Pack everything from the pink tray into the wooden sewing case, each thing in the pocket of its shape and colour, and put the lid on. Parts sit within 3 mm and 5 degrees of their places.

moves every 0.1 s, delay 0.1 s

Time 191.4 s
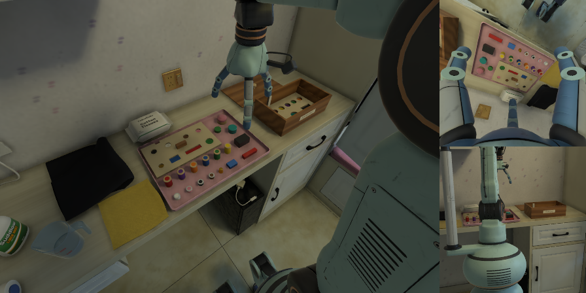C549 R519583356500600501415500448142t500418647i571541647m429541647e541513271 E468549

hold
B500499500
B501496500
B501493501
B502489501
B502486502
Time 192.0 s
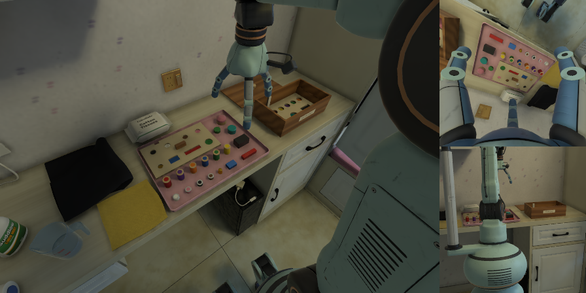C549 R519583356500600501415501448142t500418647i571541647m429541647e542513272 E468549

B503482502
B503479502
B504476502
B505473503
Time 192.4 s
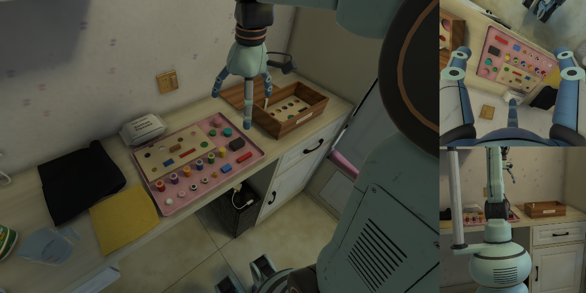C549 R519583356500600501415501448142t500418647i571541647m429541647e543513272 E468549

B505470503
B505468504
B505467504
B506465504
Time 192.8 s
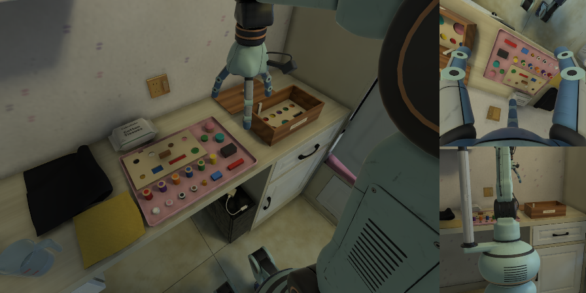C549 R519583356500600501415501448142t500418647i571541647m429541647e543513272 E468549

B506464503
B506463504
B506462504
B506462504
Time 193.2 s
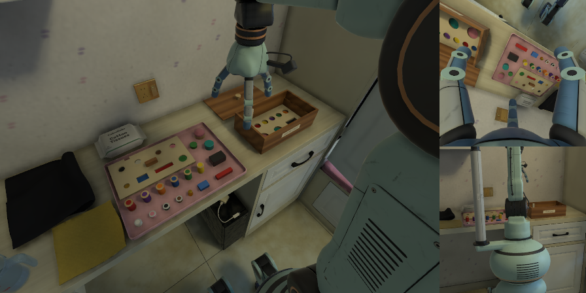C549 R519583356500600501415501448142t500418647i571541647m429541647e543513272 E468549

B507462504
B507462504
B506462504
B506464504
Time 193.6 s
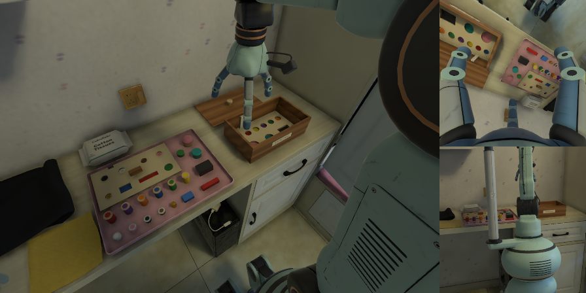C550 R519583355500600501415500448142t500418647i571541647m429541647e543513272 E468549

B506465504
B505468503
B505469503
B505472503
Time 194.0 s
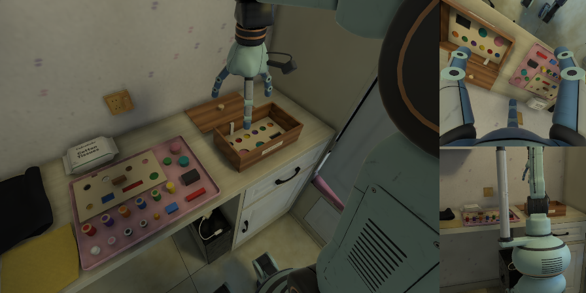C550 R519583355500600501415500448142t500418647i571541647m429541647e543513272 E468549

B504474503
B504476503
B503480502
B503483502
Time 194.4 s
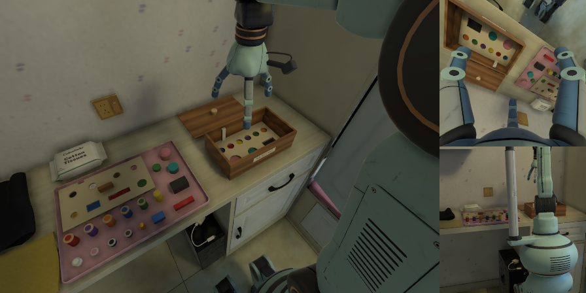C549 R519583355500600501415500448142t500418647i571541647m429541647e542513271 E468549

B502486501
B501490501
B501494501
hold
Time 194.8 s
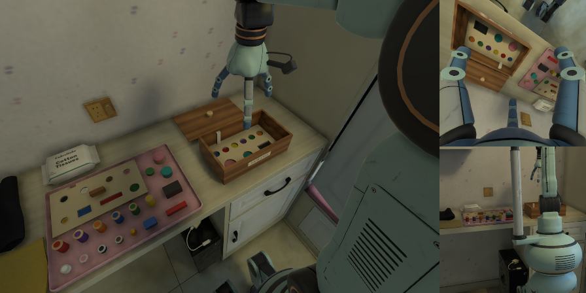C550 R519583355500600501415500448142t500418647i571541647m429541647e541513271 E468549

hold
hold
hold
hold
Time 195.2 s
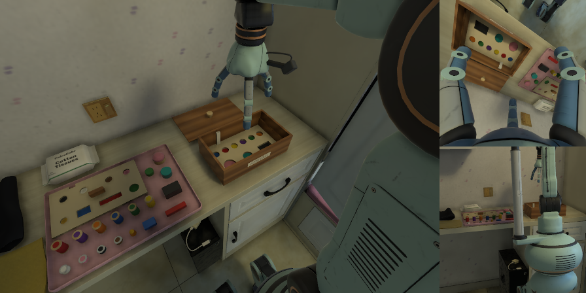C549 R519583356500600501415501448142t500418647i571541647m429541647e541513271 E468549

hold
hold
E506499
E527497
E558494
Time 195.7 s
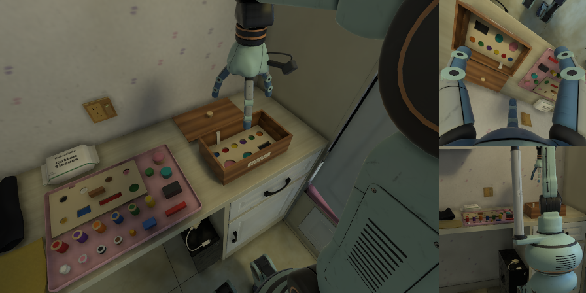C549 R521583355500600501414500449142t500418647i571541647m429541647e542513270 E469549

E585491
E597489
E585490
E556493
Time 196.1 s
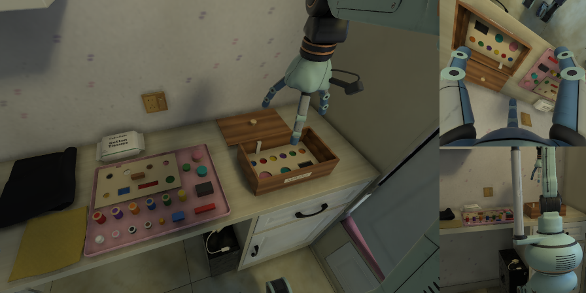C547 R562584342500600501402500481142t500418647i571541647m429541647e554514255 E489547

hold
hold
hold
hold
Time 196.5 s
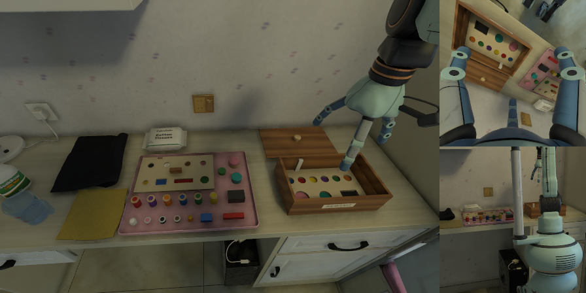C546 R578584333500600501400500495142t500418647i571541647m429541647e557514248 E497546

hold
hold
R498492501500501500500t500505500i495497500m505497500
R495487502500502500500t500512500i490494500m510494500
R486495506500504500500i490494500m510494500
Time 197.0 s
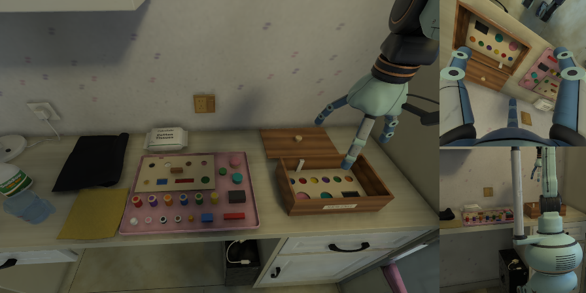C546 R577581333501600501400501497137t500423647i566538647m434538647e557514248 E497546

R476508510499507500500t500510499i491495499m509495499
R469521513499510500500t500507500i491495500m509495500
R466529514500513501500t500506500i490495500m510495500
R467534513500515501500t500505500i490494500m510494500
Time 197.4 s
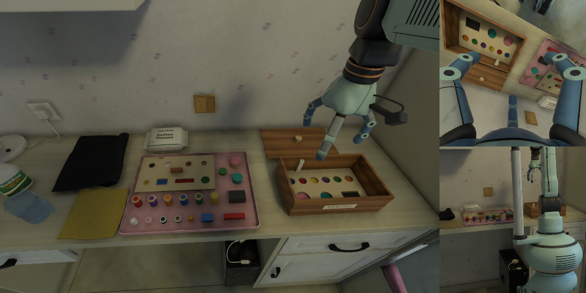C546 R564589338500600500401501512111t500435647i554531647m446531647e557515252 E497546

R468535513500516500500t500506500i490494500m510494500
R468536513500517500500t500507500i490494500m510494500
R469535513500517501500t500508500i490494500m510494500
R471535512500517501500t500509500i490494500m510494500
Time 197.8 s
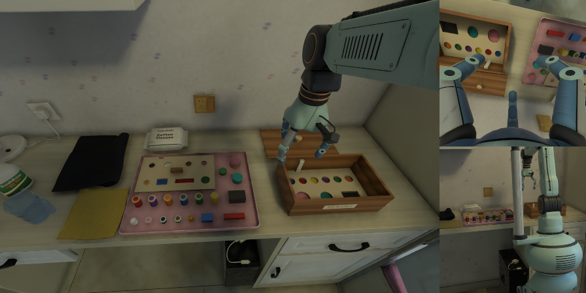C546 R550605344500600499407501536088t500443647i543525647m457525647e555518261 E497546

R472535512500517501500t500509500i490494500m510494500
R470536512499517501500t500509500i489494500m511494500
R470536512499516501500t500510500i490494500m510494500
R470536513500516500500t500512500i495497500m505497500
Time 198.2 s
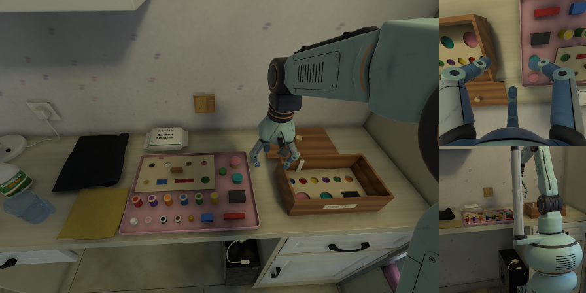C546 R537621349499600497419501559063t500454647i531518647m469518647e551523272 E497546

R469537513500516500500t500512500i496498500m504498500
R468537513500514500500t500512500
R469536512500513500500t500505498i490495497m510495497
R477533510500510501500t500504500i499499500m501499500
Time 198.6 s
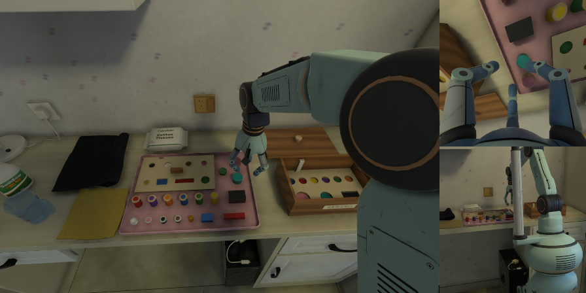C546 R523637354499600496434502575046t500467646i526515647m474515647e545531284 E497546

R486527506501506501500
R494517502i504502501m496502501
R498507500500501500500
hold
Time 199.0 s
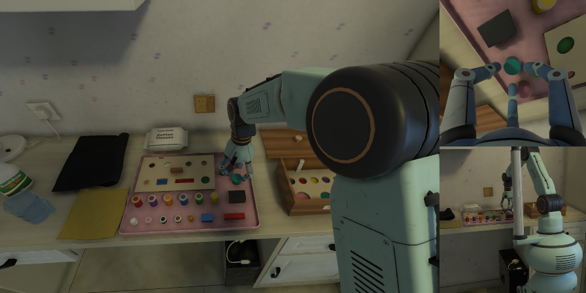C546 R519645356499600497439502579046t500469647i527515647m473515647e542535288 E497546

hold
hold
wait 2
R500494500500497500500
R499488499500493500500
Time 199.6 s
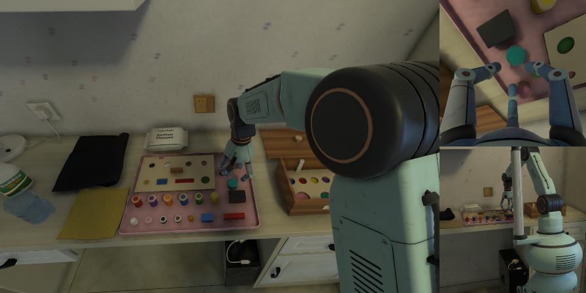C546 R519645356499600497439502579046t500469647i527515647m473515647e543535288 E497546

R498490496500488500500
R496495494500485500500
R495498493500484501500
R495499494500483501500
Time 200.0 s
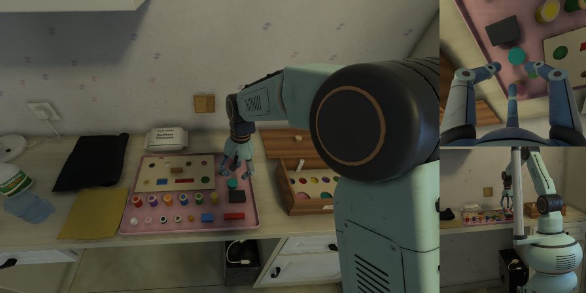C546 R518641354499600497425502566046t500469647i527515647m473515647e543533286 E497546

R495501494500483500500
R495503493500484500500
R496507494500486500500
R498509497500489500500
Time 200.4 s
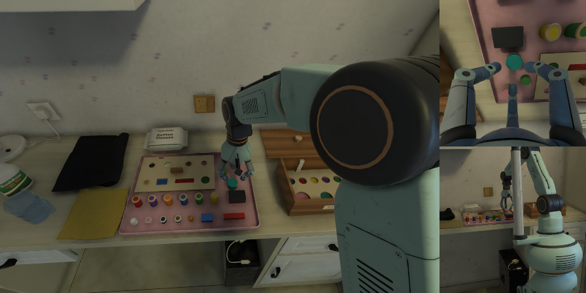C546 R516642351500600497411501545046t500469647i527515647m473515647e542532285 E497546

R499508499500494500500
R500505499500498500500
R500502499
R500501500
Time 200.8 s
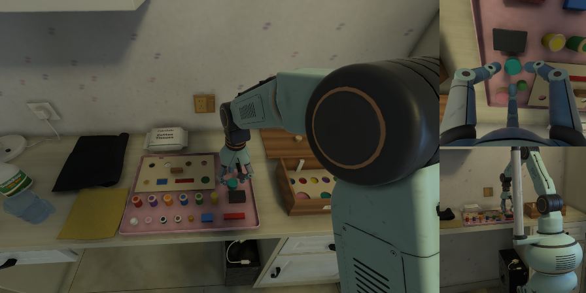C546 R515645351500600497407501538046t500469647i527515647m473515647e541533285 E497546

hold
hold
hold
R500506500
R500512500
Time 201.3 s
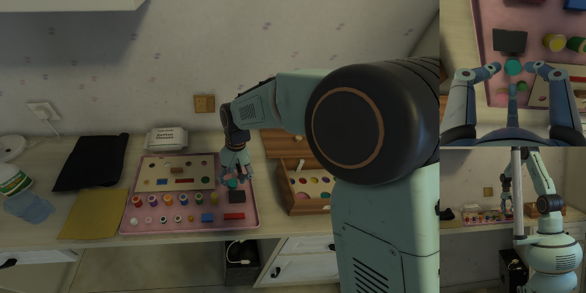C546 R515645351500600497407501538046t500469647i527515647m473515647e541534286 E497546

R500514501
R500512500t500506500i495497500m505497500
R500509500t500512500i490494500m510494500
R499505500t500512500i490494500m510494500
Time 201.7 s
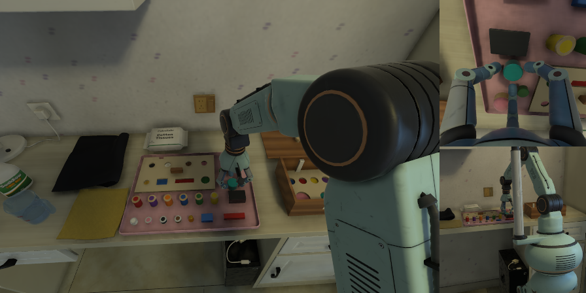C546 R515651351500600497407501538042t500471647i525514647m475514647e540536288 E497546

R500502500t500502499i497498499m503498499
Rt500504497i493496496m506497496
Rt500508495i489494494m511494494
Rt500509496i488494494
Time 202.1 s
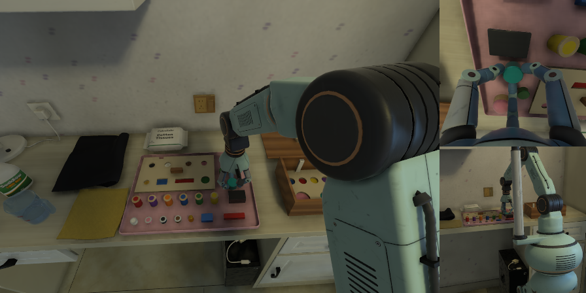C546 R515652351500600497407501538034t500475646i522512647m478512646e540536289 E497546

R500498500
R500488500
R503476499m511494495
R511467498
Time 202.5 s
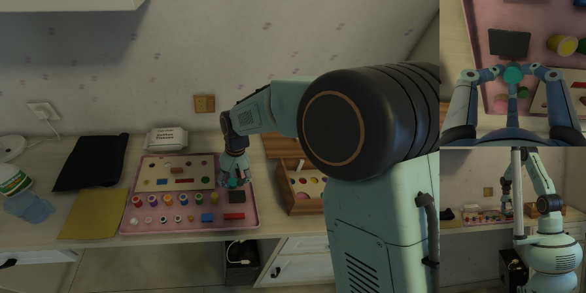C546 R515648351500600497407501538033t500476646i521512646m478512646e541534286 E497546

R522463496499500500500
R533466494
R540473493
R545479492
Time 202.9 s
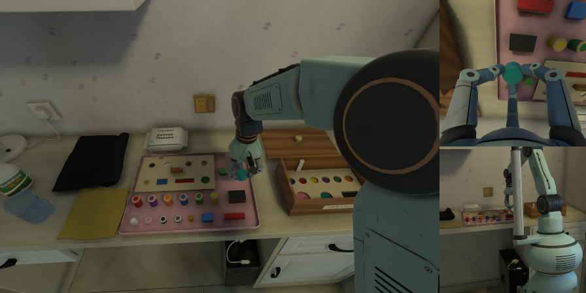C546 R527634349500600497407501538033t500476646i521512646m478512646e548526277 E497546

R548484492499500499500
R548487492
R548489492499500500500
R548491491499500500500
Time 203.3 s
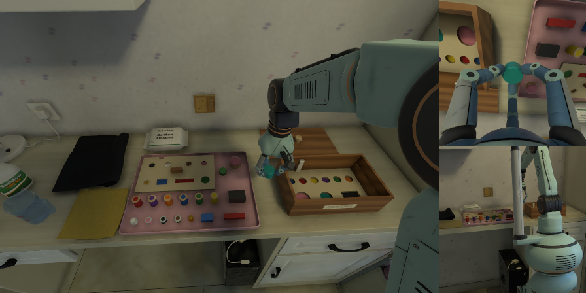C546 R547627345500600496407501538033t500476646i521512646m478512646e555522271 E497546

R550492491499500499500
R549495492i490493496
R550497492499500499500
R548502492
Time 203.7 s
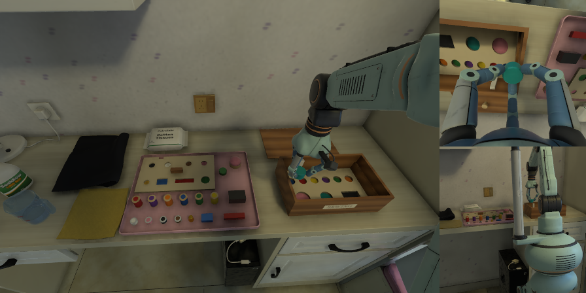C546 R570624341500600495407502538033t500476646i521512646m478512646e560521268 E497546

R547507492499500499500
R541517493
R533527495
R520532497
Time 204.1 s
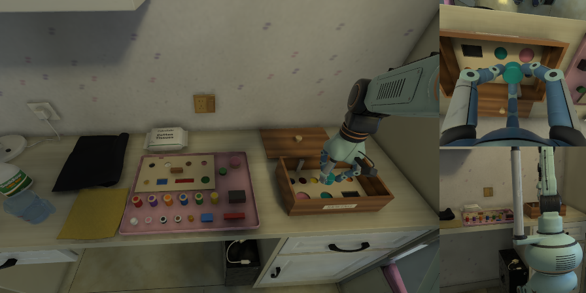C546 R589629338500600494407502538033t500476646i522512646m479512646e565523272 E497546

R509532498
R502521499
R500508500
R499502500500500500500
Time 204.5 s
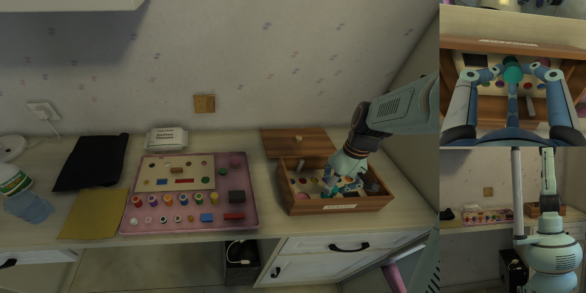C546 R593640337500600493407503538033t500476646i522512646m479512646e567526276 E497546

hold
hold
R500500500
Ri489494495
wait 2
R503507502
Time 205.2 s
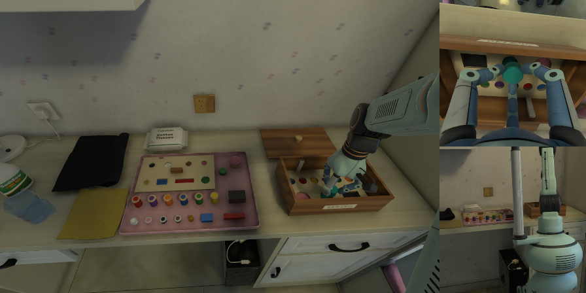C546 R593640337500600493407503538033t500476646i522512646m479512646e567526276 E497546

R506514503
R505516502
R502515500
R500513500
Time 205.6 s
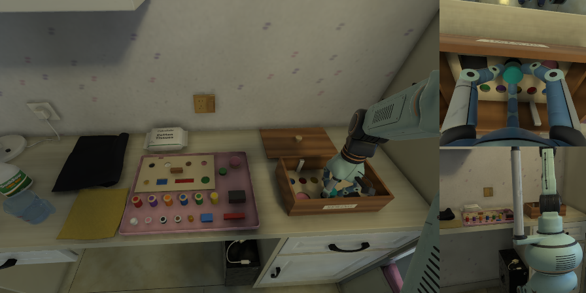C546 R594647338500600493407503538033t500476646i522512646m479512646e569529280 E497546

R500510500
R500508500
R500506500
hold
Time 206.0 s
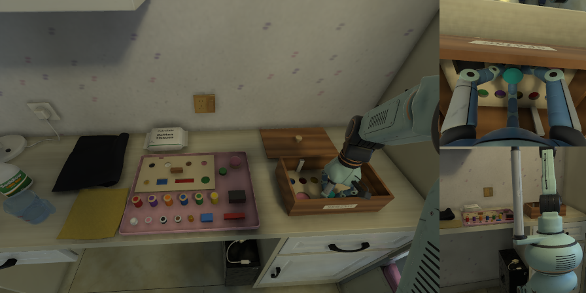C546 R594650338500600493407503538033t500476646i522512646m479512646e570530282 E497546

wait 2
Rt500504499i494497498m505497498
Rt500501500i499500500m501500500
Rt500498500i502501500m498501500
Rt500496500i504502500m497502500
Rt500495500i504502500m496502500
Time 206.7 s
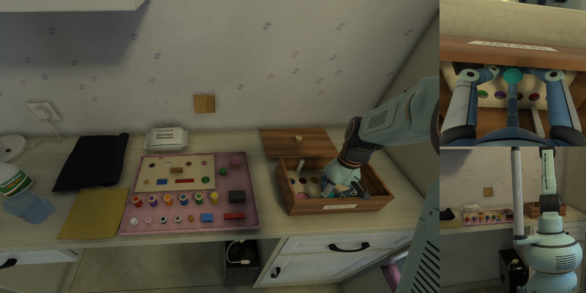C546 R594651338500600493407503538036t500474646i523513646m477513646e570530282 E497546

Rm497501500
Rt500497500m498501500
Ri501501500m499501500
R500493500i501501500m499501500
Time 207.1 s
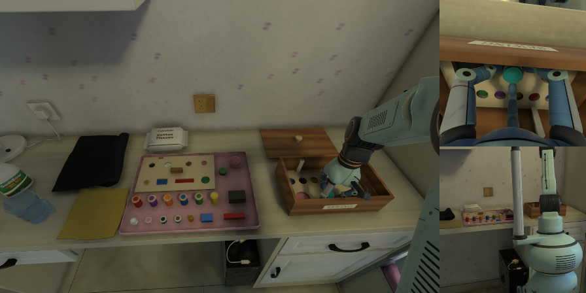C546 R594651338500600493407503538045t500470646i526515646m474515646e570530282 E497546

R499481500t500499500
R494469499t500492500i507504500m493504500
R486461499500501499500
R473463499501501498500
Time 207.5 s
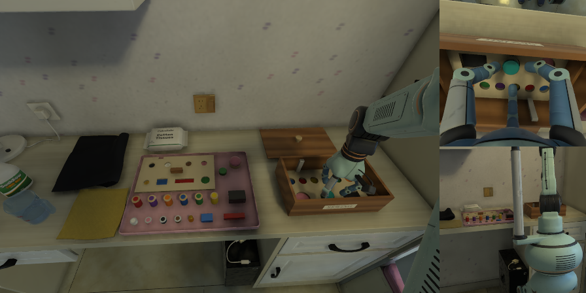C546 R591638338501600494408503538056t500464646i531518647m469518646e566525275 E497546

R459473498501501498500
R450484498501502499500
R447492498501502499500
R447497498501501499500
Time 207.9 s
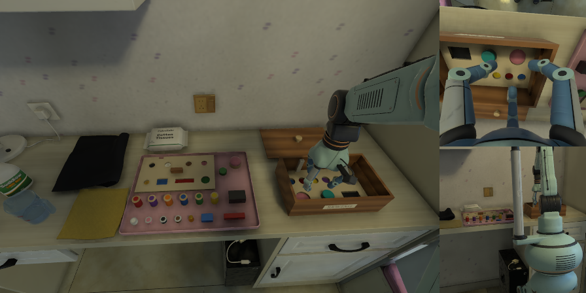C546 R571630337504600496409505541061t500461646i533519647m467519646e559520267 E497546

R445501497501501499500
R445503498501502499500
R447504498501502499500
R446507498501502499500
